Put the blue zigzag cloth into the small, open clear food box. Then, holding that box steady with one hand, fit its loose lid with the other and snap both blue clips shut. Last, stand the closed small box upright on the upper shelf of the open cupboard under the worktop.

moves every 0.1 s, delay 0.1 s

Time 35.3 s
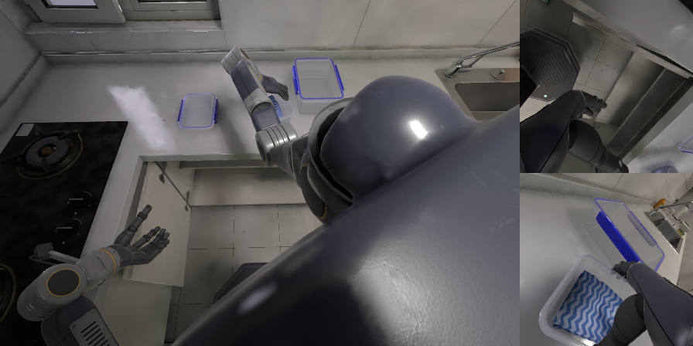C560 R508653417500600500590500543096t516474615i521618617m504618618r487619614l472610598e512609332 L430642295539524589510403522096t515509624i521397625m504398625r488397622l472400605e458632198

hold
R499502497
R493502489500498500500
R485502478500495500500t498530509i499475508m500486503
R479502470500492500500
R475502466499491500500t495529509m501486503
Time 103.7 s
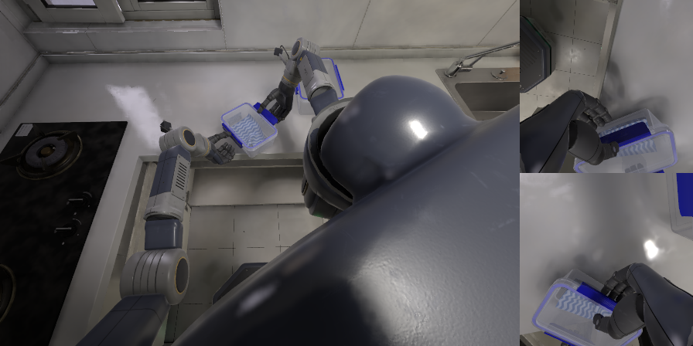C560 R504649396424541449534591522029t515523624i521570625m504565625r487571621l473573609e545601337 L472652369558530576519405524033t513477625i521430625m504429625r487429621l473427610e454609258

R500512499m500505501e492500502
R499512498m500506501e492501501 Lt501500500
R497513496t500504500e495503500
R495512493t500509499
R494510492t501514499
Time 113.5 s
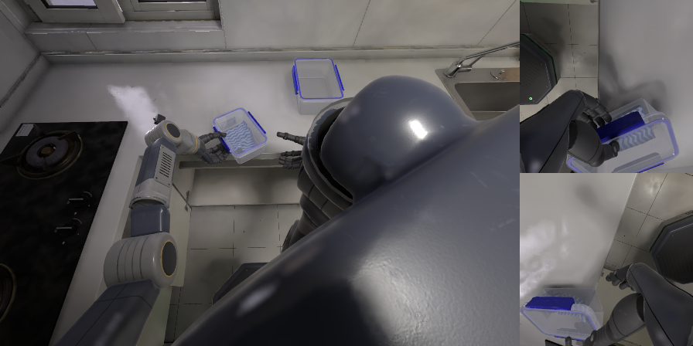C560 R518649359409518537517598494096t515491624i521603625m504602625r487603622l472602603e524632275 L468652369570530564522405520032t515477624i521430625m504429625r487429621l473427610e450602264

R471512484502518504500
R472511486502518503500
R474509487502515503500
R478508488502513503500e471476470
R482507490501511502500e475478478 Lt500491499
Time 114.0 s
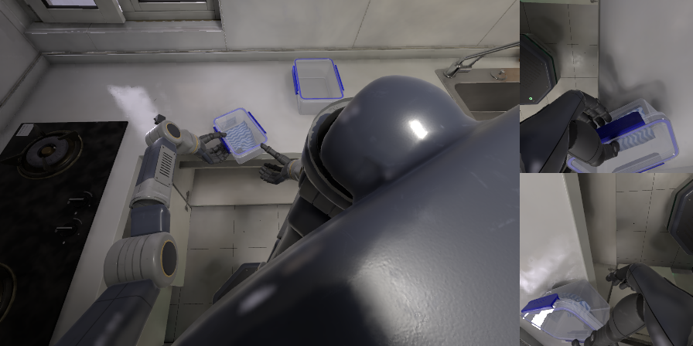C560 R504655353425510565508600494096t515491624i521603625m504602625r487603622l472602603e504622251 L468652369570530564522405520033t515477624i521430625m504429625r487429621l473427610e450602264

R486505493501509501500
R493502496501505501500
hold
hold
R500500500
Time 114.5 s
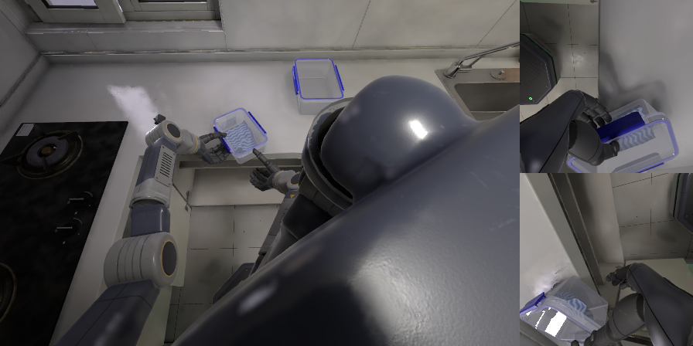C560 R498657350434507575505600495096t515491624i521603625m504602625r487603622l472602603e496614243 L468652369570530564522405520032t515477625i521430625m504429625r487429621l473427610e450602264

R499500501 L502503498
R493500507e508505501
R488500514e516510502
R485500517 Lt500492499
R485500517
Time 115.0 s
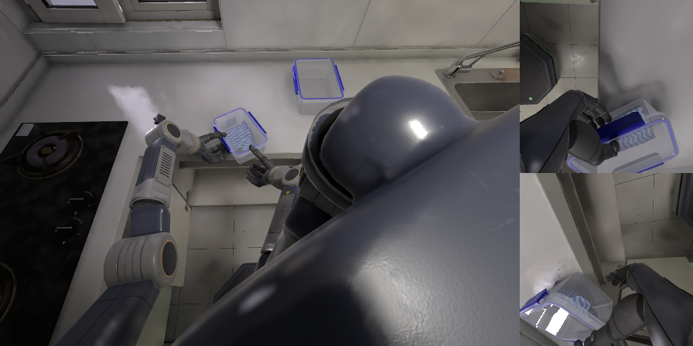C560 R494657355434507575505600495096t515491624i521603625m504602625r487603622l472602603e500616244 L468652369570530564522405520032t515477625i521430625m504429625r487429621l473427610e450602264

R488500514
R491499510
R495499504
Lt501492498
hold
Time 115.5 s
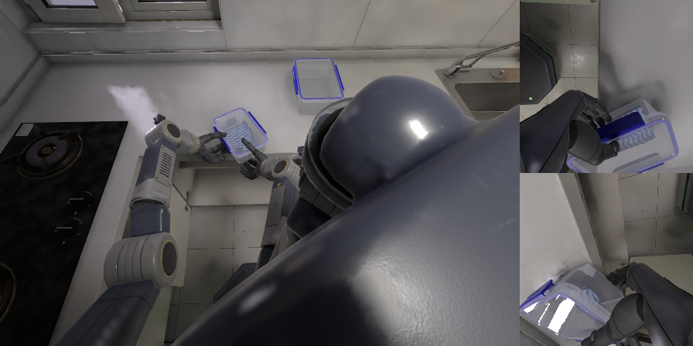C560 R489657360434507575505600495096t515491624i521603625m504602625r487603622l472602603e503620247 L468652369570530564522405520032t515477625i521430625m504429625r487429621l473427610e450603264

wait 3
R500500500
R501500501
hold
Lt500492498
R500500499
Lt500492499
Rt500510500i500493500m500492500r500492500l500497502
Rt500513500i500490500m500488500r500488500l501494503
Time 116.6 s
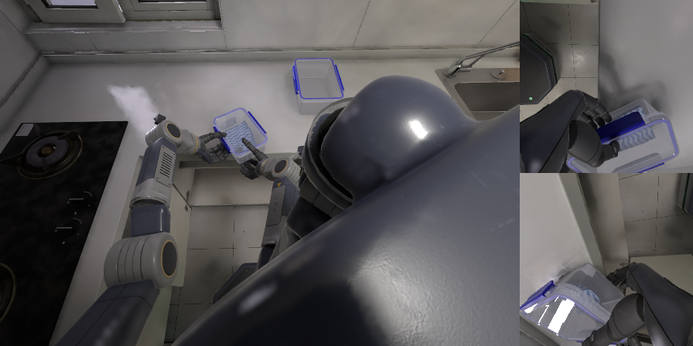C560 R489658361434507575505600495096t515491624i521603625m504602625r487603622l472602603e504620247 L468652369570530564522405520033t515477624i521430625m504429625r487429621l473427610e450602264

Rt500512500i500489500m500488500r500488500
Rt500510500i500490500m500488500r500489500l501492503 Lt500491499
Rt500501500i500496500m500495500r500495500l500493503
Rt500503500i500501500m499500500r501500500l500492503
Rt500514500i500498500m500499500r500499500
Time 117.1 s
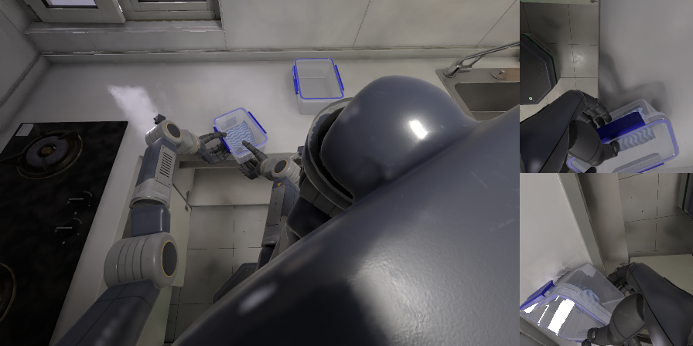C560 R489658361434507575505600495072t515502624i521589626m504589626r487589622l473593608e504620247 L468652369570530564522405520033t515477625i521430625m504429625r487429621l473427610e450602264

Rt501529498i500490500m500495499r500498500
Rt502541493i500481499m500489498r500495500
Rt503543492i500479499m500487498r500494500
Rt503543491i499478498m500487498l500499500 Lt500492498
hold
Rt502542492
Rt502539493i500480499m501488499
Rt502535495i500483500m501489499
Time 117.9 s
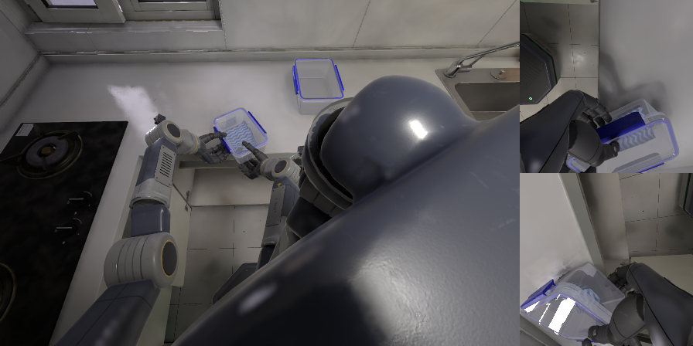C560 R489657361434506575505600496069t515505624i521589625m504589625r487590622l473587610e504620247 L468652369570530564522405520032t515477624i521430625m504429625r487429621l473427610e450602264

Rt501532496i500485500m501490499r500495500
Rt501529497i500486500m500491500
Rt501528497i500487500m500491499r500496500
hold
Rt502537494i499482499m500489499r500495500
Rt502541493i499480499m500488499r500494500
Rt502542492
hold
Rt502541493
Rt502540493
Rt502539493i500481499 Lt500491499
hold
Rt502539493i500482499m501489498
Rt502538494m501489499
hold
Rt502537494m500489499
Ri499483499
Lt500492498
hold
Rt502536494r501495500
hold
hold
Rm500490499r500495500
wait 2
Rt501535495 L501500498t500498499i500493500m500494500r500493500l500494500
Ri500484500 L500498497t500509500i500485501m500485500r500487500l500486500
Rm501490499 L496497495t500516500i500483500m500483500r500483500l500483499
L490493493t499518500
Rt502536494i500483499 L482484488t500511500
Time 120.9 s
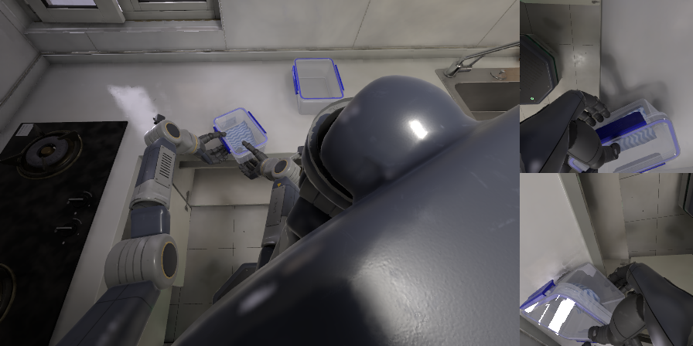C560 R489657361434507575505600495069t515505624i521589626m504589625r487590622l473587609e503620247 L468651368570531564523405521052t515483624i521417626m504417625r487418622l473414610e450603263

R500497498t502538494i500482499m500489499 L475475483500499500500
R501487492499499500500 L472470478501497500500
R502477485500498500500e493492491 L472468476502495499500
R503481472501494500500t501536494e491487484 L472467474502492499500
R504492461501491501500t500534495i499483499m501489499e494484479 L472467473501491498500e492512484
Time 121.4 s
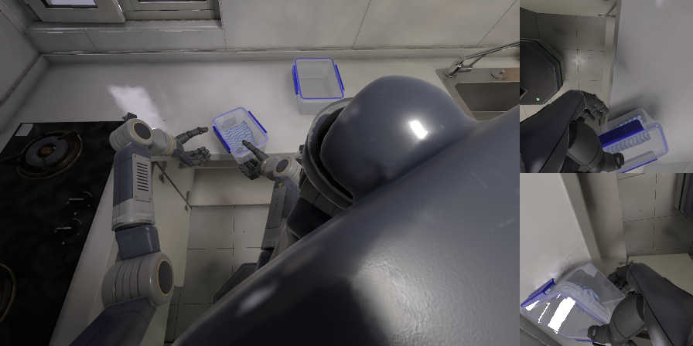C560 R489652357433507574505600494069t516505624i521589626m504589625r487590622l473587609e502618245 L454639358567530568522405521068t515494624i521412625m504412625r487411621l473409609e447611255

R505498457501489501500t500533495e497483478 L472467473501491498500
R505500457501488501500t500532496i500484500m501490499e499483480 L473467475502492499500
R505501457501488501500t499531496e500484481 L475469476502492499500
R505501459501489501500t499533495i500483500e501485482 L476472477502492498500
R505501462501490500500t500535494i500482499m500489498e502486485 L479475480502493498500
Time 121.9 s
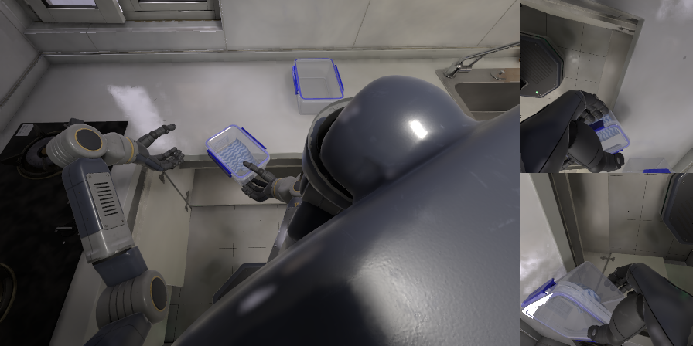C560 R491651334420506559505600496069t516505624i521590626m504590625r487590622l473587609e500609233 L438621345556527579516404522068t515494624i521412625m504412625r487411621l473409609e444617248

R504500467501491500500t500537494i500481499m500488499e502487487 L482477483501494499500
R503500474500493501500e502491491 L486482486501496500500
R503500480500494501500t499535494i500482499m501489499e502494493 L489486489501497499500
R502500489t499533495i500483499 L494492494500498499500
R501500496t499532496
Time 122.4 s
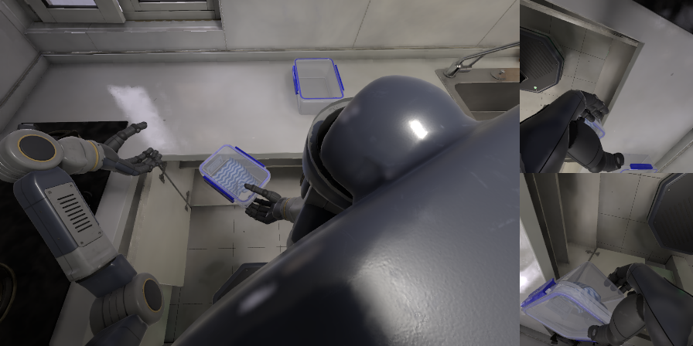C560 R493651318411506546505600497069t516506624i521589625m504590625r487590622l473587609e501602227 L429610337548524584512403521068t515494624i521412625m504412625r487411621l473409609e441617247

Rt499531496i500484500m500490499
Rt499530496
Rt499533496i499483500m500489499
Rt499534495
Rt499535494i500482499 L501499498
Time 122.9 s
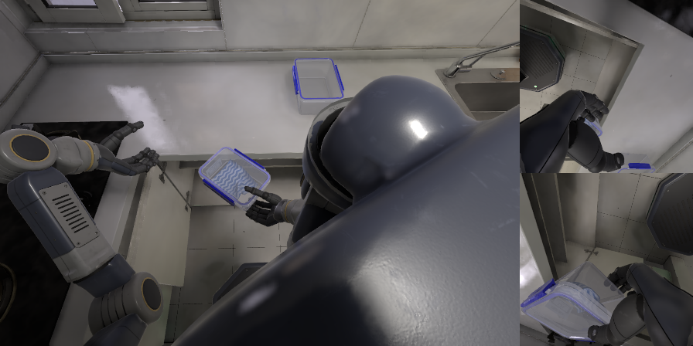C560 R493651317411506545505600497069t516506624i521590625m504590625r487590622l473587609e501602226 L428609337547524585511403521068t515494624i521412625m504412625r487411621l473409609e441617248

Rt499537494i500480499m501488499r501494500
Rt499537493 L501499499
hold
Rt500537494i500481499
Rt500536494
Rt499533495i500483500m500489499r500495500
R500502499t499531496i500484500 L501502499
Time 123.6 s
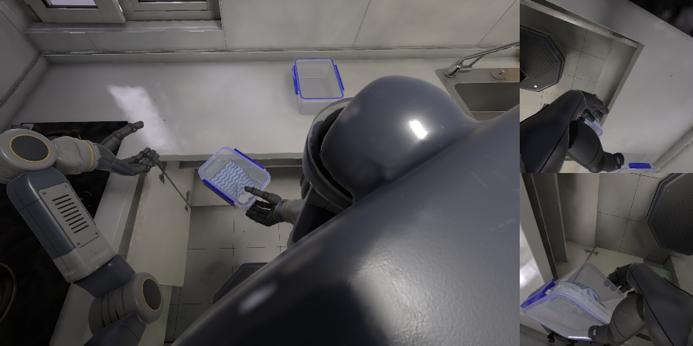C560 R493651317411506545505600497069t515506624i521589625m504590625r488590622l473587609e501602226 L428609336547524585511403521068t515494624i521412625m504412625r487411621l473409609e441617248

R500507499t499530496m500490499e500508500 L501507499e500508499
R501514500e500516500 L501514499e500516500
R501520500e500521500 L500520499e500521499
R500525499e501522500 L500525499e501522498
R500524499e501522500 L501525499e501523498
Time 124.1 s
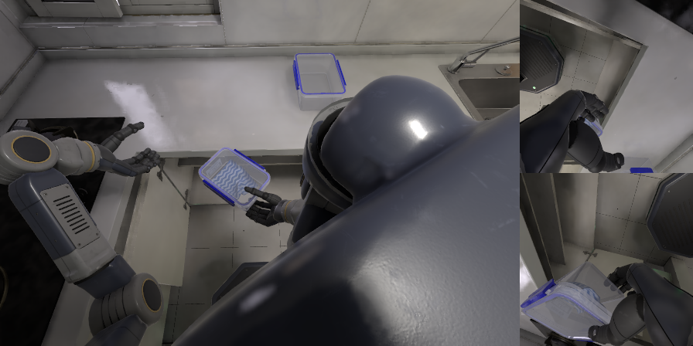C560 R493652317411506545505600497069t515506624i521590626m504590625r487590621l473587609e501601227 L428610336547524585511403521068t515494624i521412625m504412625r487411621l473409609e441616247

R501520499e500521500 L501521499e500521499
R501519499t499531496e500520500 L501518499e500520500
R500519499i499484500e500520500 L500518499e500520500
R500520500e500521500 L500520500e500520500
R501520500t500534495i499482499m501489499e500521500 L500521500e500521499
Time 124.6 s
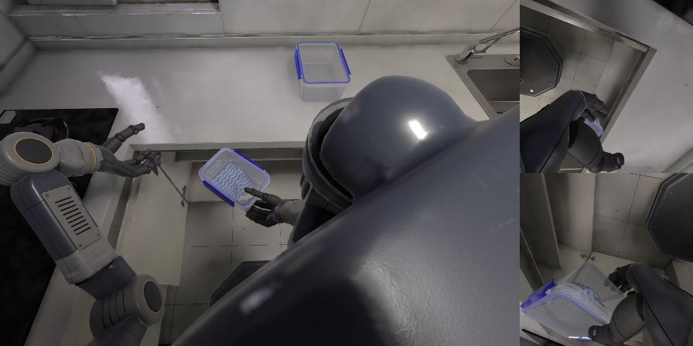C560 R493653317411506545505600497069t515506624i520590626m504590625r487590621l473587609e501603227 L428611336547524585511403521068t515494624i521412625m504412625r487411621l473409609e441618247

R501520499t500536494i500481499m501488499r501494500e500520500 L501520499e500521500
R500519499t500537494i500480499e500520500 L501519499e500520500
R500518499t500536494i500481499e500520500 L501518499e500520500
R501515499t500534495i500482500r500494500e499519500 L500515499e499519502
R501509499t500533495i500483499m500489499e499515500 L500509499e499513503
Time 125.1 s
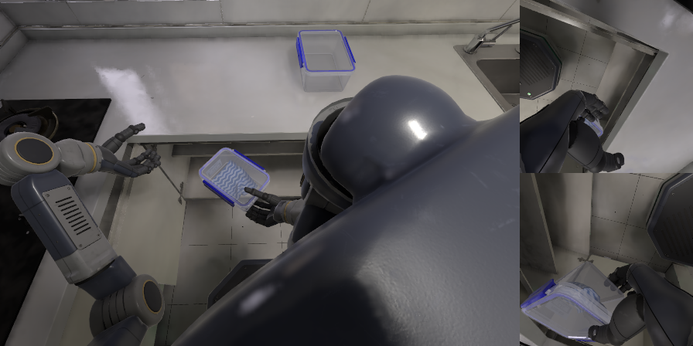C560 R493653317411506545505600497069t515506624i521590625m504590625r488590621l473587609e501601227 L428611336547524585511403521068t515494624i521412625m504412625r487411621l473409609e441616247

Rt499531496r500495500
hold
Rt499530496i499484500m501490499
Rt500533495i499483500m501489499
R500500500t500534495r500494500
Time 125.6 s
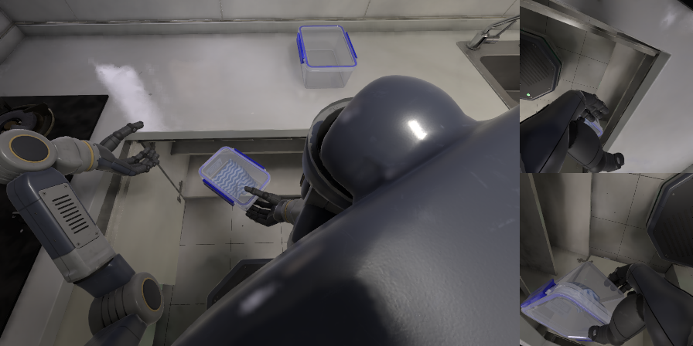C560 R493651316411506545505600497069t515506624i521590625m504590625r487590621l473587609e501602227 L428609336547524585511403521068t515494624i521412625m504412625r487411621l473409609e441617248

Rt500534495i500481500
Rt500535494i500481499m500488498
Rt500536494i500480499m500488499
Rt500537494
Rm501488499
Rr501494500
hold
Ri500481499
hold
Rt500536494
hold
hold
hold
hold
hold
Rr500494500
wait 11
Rt501535494
hold
hold
R501516500501501500500t500534495i499482500m500489499
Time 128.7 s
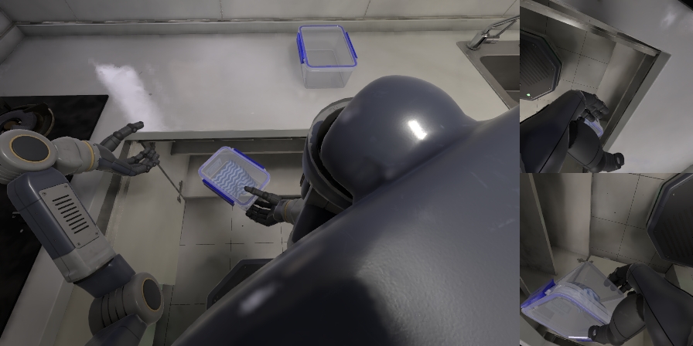C560 R493651317411506545505600497069t516506624i521589626m504590625r488590621l473587609e501602226 L428609336547524585511403521068t515494624i521412625m504412625r487411621l473409609e441617247

R502533501501503500500t500533495i499483499e499506506
R502543501500505500500t500531496r500495500e497509509 L501499500
R502547504500506500500e498512512
R504546511500507499500t500530496i500484500m501490499e500517517
R506542520500508499500t499529496e502520521
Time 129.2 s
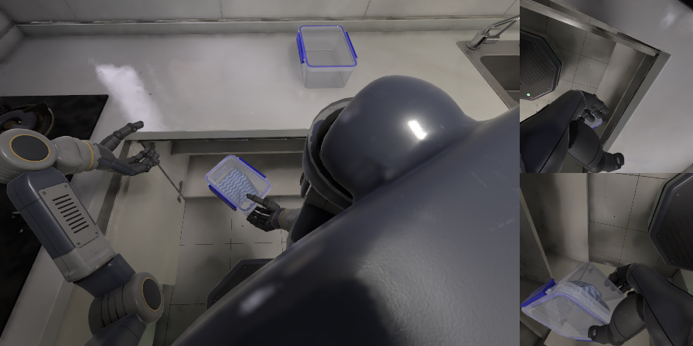C560 R494669318414505551504600497069t516506624i520590625m504590625r487590621l473587609e501606230 L428609337547524585511403521068t515494624i521412625m504412625r487411621l473409609e441617248

R507534530500508500500i500485500e505522524
R508526538500509500500t499528497e507522526
R508520543500510499500t499529496i500484500e508520526
R508517545499509499500e510519526
R509515545499509500500t500532495i500482499m500489499r501494500e512519527
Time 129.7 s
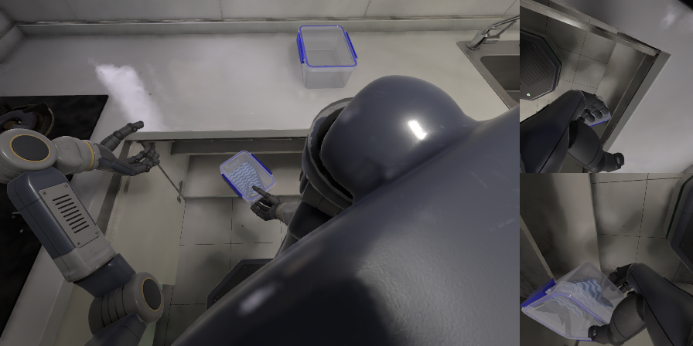C560 R498687336424505564504600497069t516506624i521590625m504590625r487590621l473587609e504618244 L428609336547524585511403521068t515494624i521412625m504412625r487411621l473409609e441617247

R509515545500510500500t500534495i500481500m500488499e514517527
R508515545500510500500e517516527
R508515545500509500500t499532495i500483500m501489499e521515529
R506514546500509500500
R504512546500509500500
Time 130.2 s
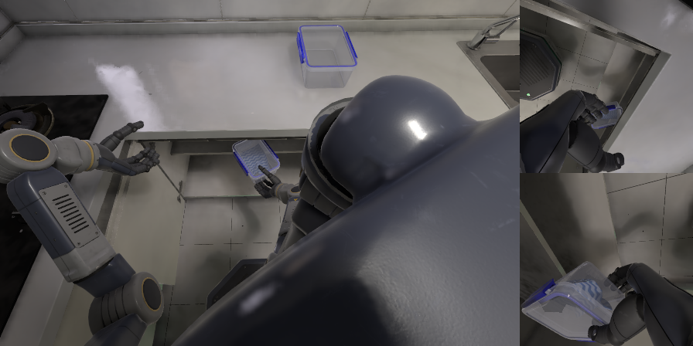C560 R503696363436506577504600496069t516506624i521590626m504590625r488590621l473587609e513628259 L428609336547524585511403521068t515494624i521412625m504412625r487411621l473409609e441617247

R500509543500508500500m500489499
R498507540500507500500
R497505535500506500500
R497503530500505500500
R496502524500504500500
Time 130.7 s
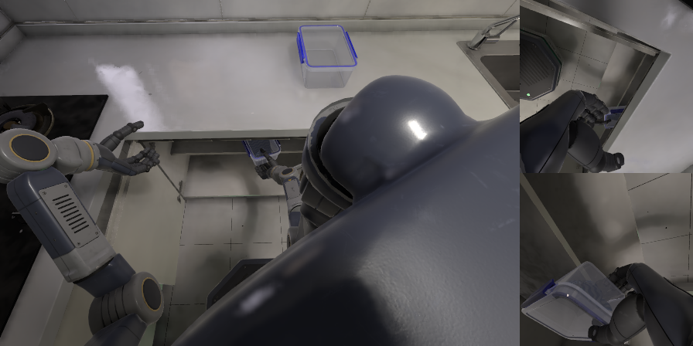C560 R504702386448506585503600495069t515506624i521590626m504590625r488590621l473587609e529632277 L428609336547524585512403521068t515494624i521412625m504412625r487411621l473409609e441617247

R497501518500503500500
R498500510
hold
hold
Rt500532496
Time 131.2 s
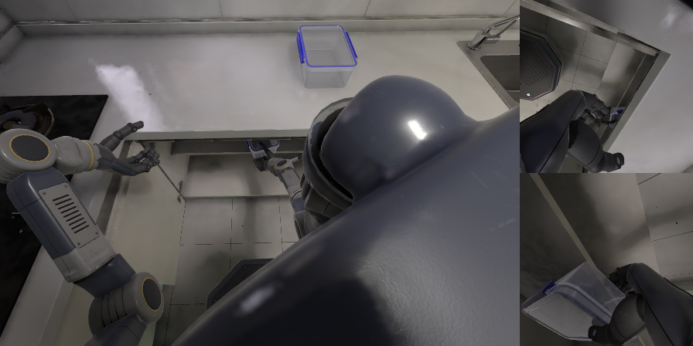C560 R503703395452506587503600495069t515506624i521590626m504590625r488590621l473587609e534631287 L428609336547524585511403521068t515494624i521412625m504412625r487411621l473409609e441617247

hold
hold
R500498499
R500497498
Rt500537494i499480499m501488499r500494500
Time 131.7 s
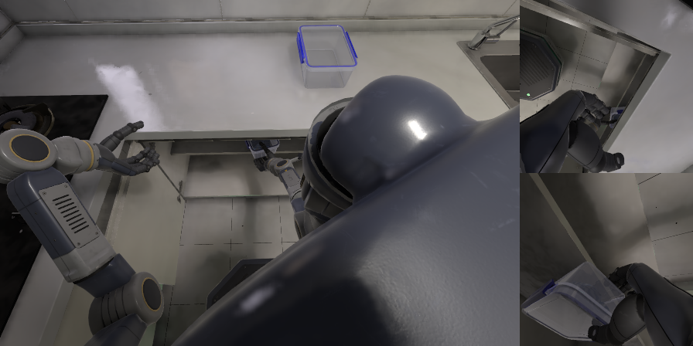C560 R503703395451506587503600495069t516506624i521590626m504590625r488590621l473587609e534631287 L428609336547524585511403521068t515494624i521412625m504412625r487411621l473409609e441617247

R500498499t500539493i499479499m501487499
hold
hold
hold
Rt500537494i500480499m500488499
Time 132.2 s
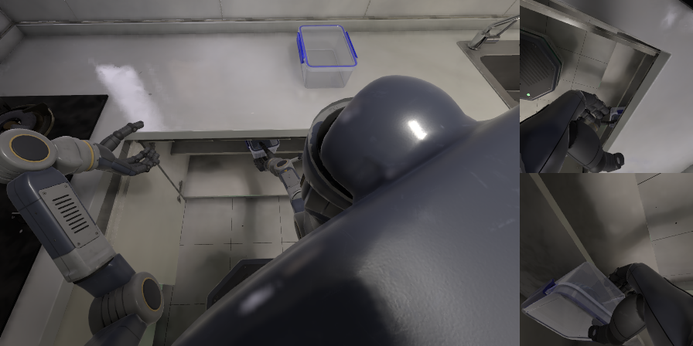C560 R503703395451506587503600495069t515506624i521590626m504590625r487590621l473587609e534631286 L428609336547524585511403521068t515494624i521412625m504412625r487411621l473409609e441617247

Rt500536494i500481499
Rt500535494
Rt500534495i500482499m501489499
Rt500533495i500483499
R500500501t500532495
R500502503t500534495
R501502503i499482500
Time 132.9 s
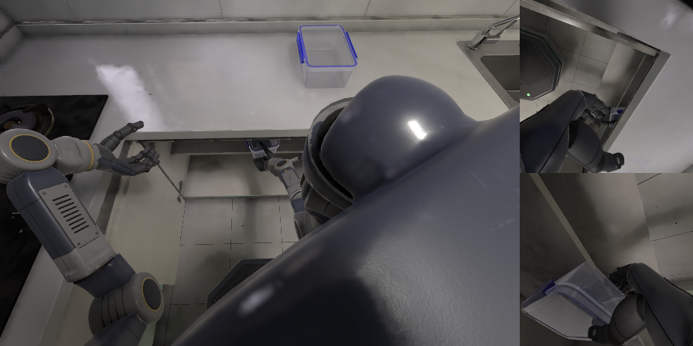C560 R503703395451506587503600495069t516505624i521589625m505590625r488590621l473587609e534631287 L428609336547524585511403521068t515494624i521412625m504412625r487411621l473409609e441617247

R500502503
R500503503
R500503501t500535494i500481499m500488499
R500503499t500537494i500480499
R500502499t500538493
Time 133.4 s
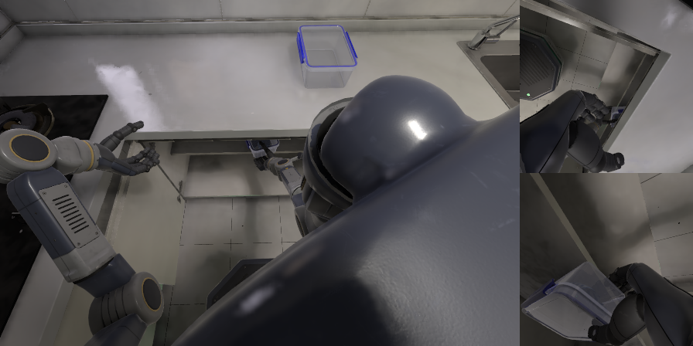C560 R503706397451506587503600495069t516506624i521590626m504590625r487590621l473587609e535631291 L428609336547524585511403521068t515494624i521412625m504412625r487411621l473409609e441617247

R500501500t500536494i500481499
R500502499t500534494i500482499
R500502499t500533495m501489499
R500501499t500532495i500483499
R500501499t499531496
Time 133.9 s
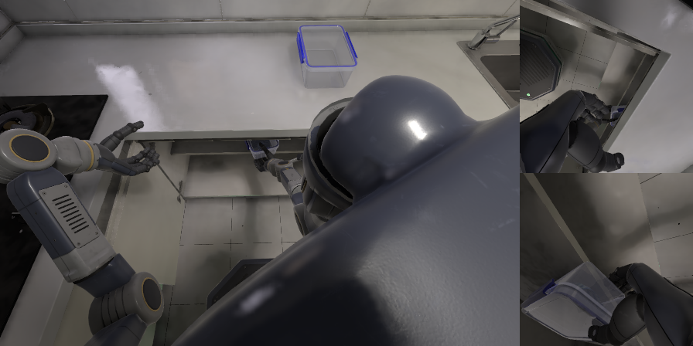C560 R503708397451506587503600495069t516506624i521590625m504590625r487590621l473587609e534631292 L428609336547524585511403521068t515494624i521412625m504412625r487411621l473409609e441617247

R500502499t499530496i499484500m500490499r500495500
R500502499t500529496i499485500
R500503499t500529497i499486500m500491499
R500504499t501533496i500485500m500490499r500495500
R500499499t501535495m500491499
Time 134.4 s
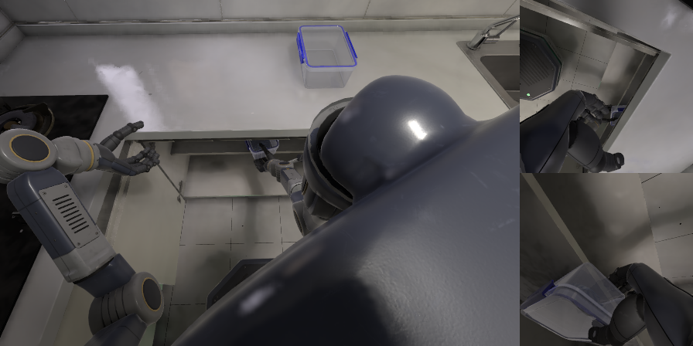C560 R503709398451505587503600495069t515504624i521588626m504589625r487589621l473587609e534630294 L428609336547524585511403521068t515494624i521412625m504412625r487411621l473409609e441617248

R500498498m500492499r500496500
hold
Ri500485499
hold
hold
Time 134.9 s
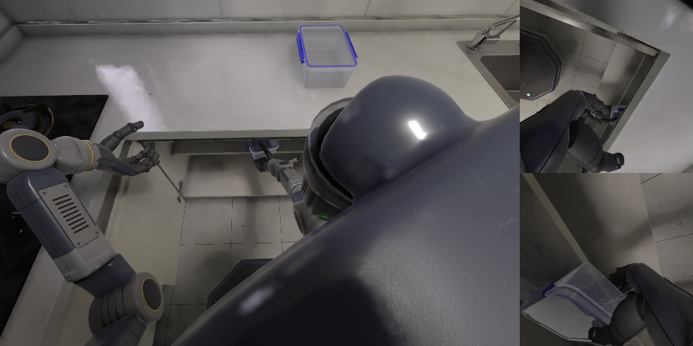C560 R503709397451506587503600495069t515504624i521588626m504589625r487589621l473587609e534630293 L428609336547524585511403521068t515494624i521412625m504412625r487411621l473409609e441617247

Rt501535495m501491499
Rt500520499i500491500m500495500r500497500
Rt500502500i500499500m500499500r500499500
R500498498t500499500i500501500m500501500r500501500l500501500
Rt500498500i500503500m500503500r500503500l501500500
R501498500t500497500i500504500m500504500r500504500l501502500
Rt500493500i500507500m500507500r500507500l500507498
Rt500492500i500508500m500507500r500507500l499510496
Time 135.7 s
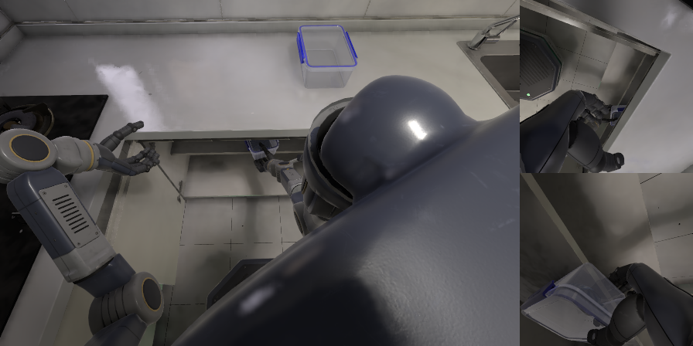C560 R503708397451506587503600495077t515500624i521592626m504592625r487592621l474588609e534630293 L428609336547524585511403521068t515494624i521412625m504412625r487411621l473409609e441617247

Rt500495500i500505500l499509496
Rt500499500
hold
R501499496l499504498
R503499490
R505498484
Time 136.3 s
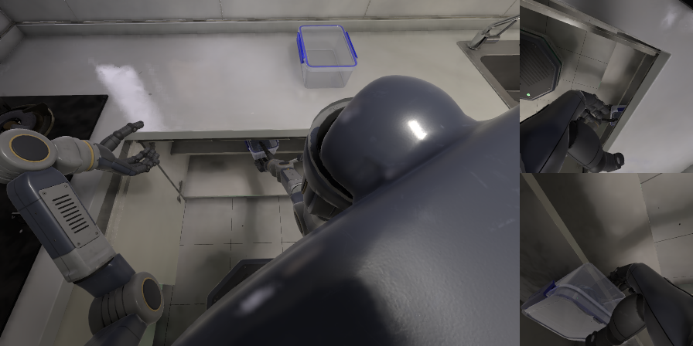C560 R503708397451506587503600495089t515494624i521598626m504598625r487599621l473595607e534631292 L428609336547524585511403521068t515494624i521412625m504412625r487411621l473409609e441617247

R507498481
R506498481
R505498483
R504499488
hold
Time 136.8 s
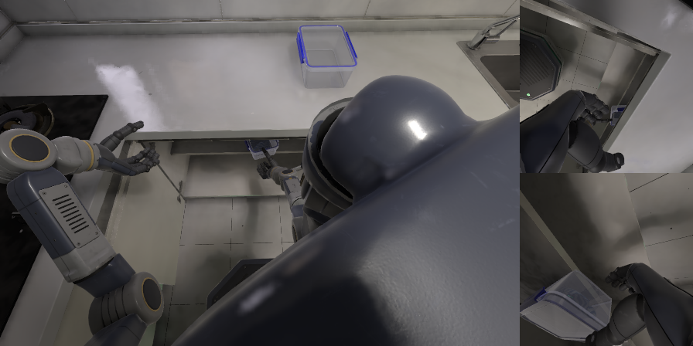C560 R506708387451506587503600495089t515495624i521598626m504598625r487599621l473595607e531632282 L428609336547524585511403521068t515494624i521412625m504412625r487411621l473409609e441617247

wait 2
R500499499t500501500
hold
R501499499
hold
R500500499
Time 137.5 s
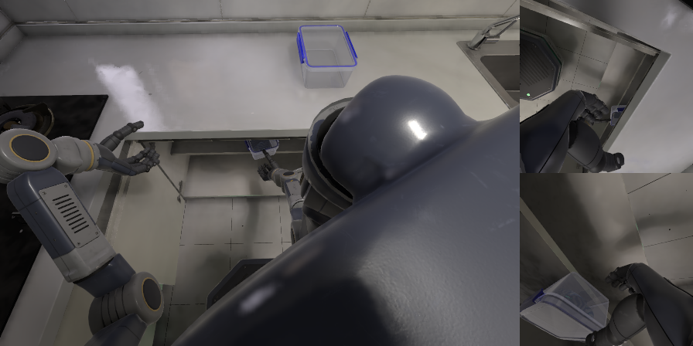C560 R507708386451506587503600495088t515496624i521598626m504598625r487599621l473595607e531632280 L428609336547524585511403521068t515494624i521412625m504412625r487411621l473409609e441617247

hold
hold
R504493501500504500500t500505500i500497500m500497500r500496500l499496502
R508487503501507500500t500507500i500495500m500495500r500495500
R508484504501508500500m500495500r500495500l499497501
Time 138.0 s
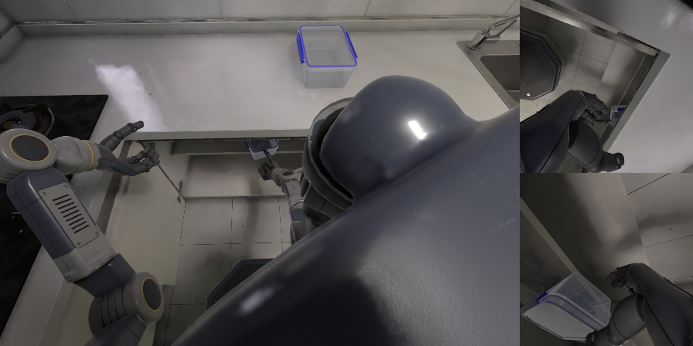C560 R508707387455506589503600495084t515498624i521597626m504597625r487597621l473593608e530632279 L428609336547524585511403521068t515494624i521412625m504412625r487411621l473409609e441617247

R507484506500507500500t500505500i500496500m500495500r500495500
R502486509500504501500i500496500m500495500r500496500
R498490511t500505500i500499500m500499500
R495494513t500512500i500495500m500498500
R495497514t500499500i500498500
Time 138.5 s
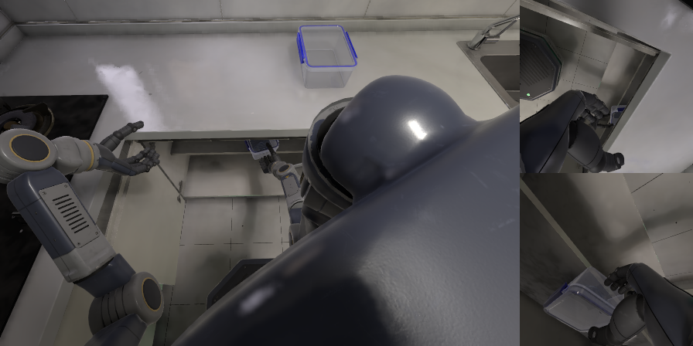C560 R510700392462505592502600495070t515506624i521591626m504591625r487590621l473588609e529632278 L428609336547524585511403521068t515494624i521412625m504412625r487411621l473409609e441617247

R494499515t500497500
R494499516
R494499515
R495499515
R495499515
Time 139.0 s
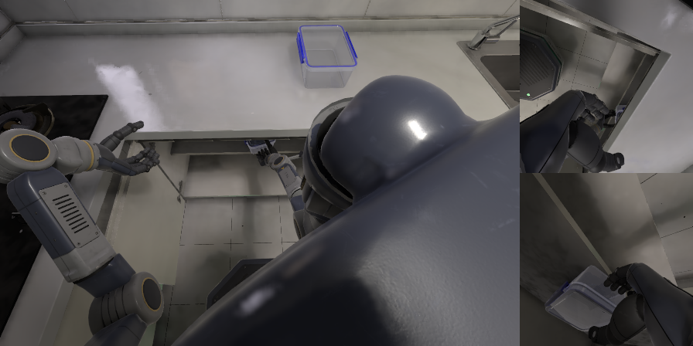C560 R506700401462505592502600495069t515505624i521589626m504590625r487590621l473588609e533631288 L428609336547524585511403521068t515494624i521412625m504412625r487411621l473409609e441617247

R495499515
R495500513
R496500511
R498499506
R499498502
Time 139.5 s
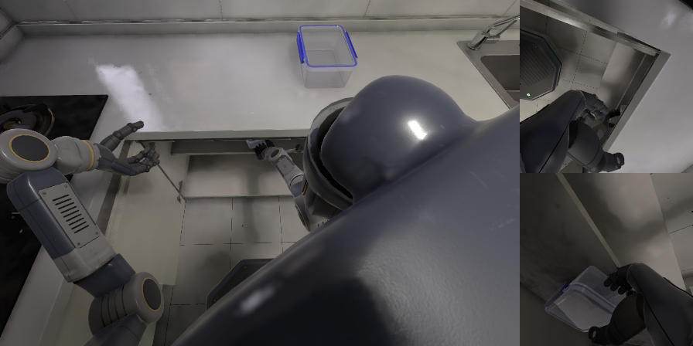C560 R504700408462505592502600495069t515505624i521589626m504590625r487590621l473588609e535629298 L428609336547524585511403521068t515494624i521412625m504412625r487411621l473409609e441617247

R500499499
hold
hold
hold
R506499484t500497500i500503500m500503500r500502500l499506498
R512499467t500490500i500510500m500509500r500509500l500507498
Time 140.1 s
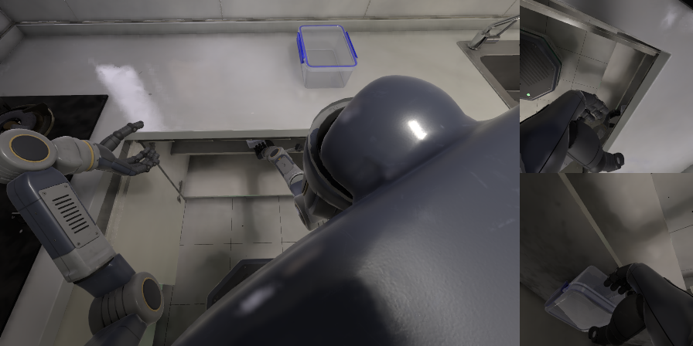C560 R504700408462505592502600495069t515505624i521589626m504590625r487590621l473588609e535629298 L428609336547524585511403521068t515494624i521412625m504412625r487411621l473409609e441617247

R515499456l500507497
R516497453l499507497
R516496452501498499500l499505498
R517496452500496499500
R517495454500494500500
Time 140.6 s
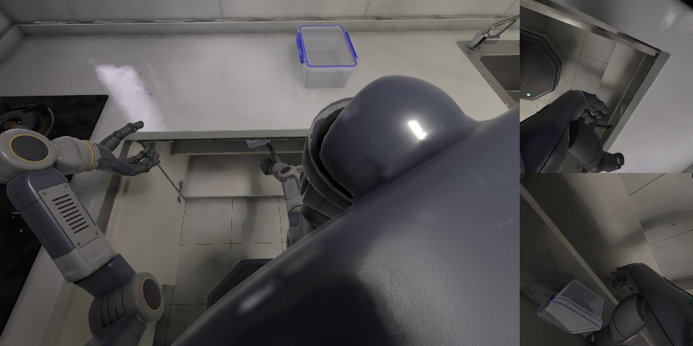C560 R512700386461506592502600495089t515495624i521599626m504598625r487599621l472598605e526632273 L428609336547524585511403521068t515494624i521412625m504412625r487411621l473409609e441617247

R516495457500493500500
R514495462500494500500e477492483
R512496467501495500500
R510497473501496500500
R507497480500497500500
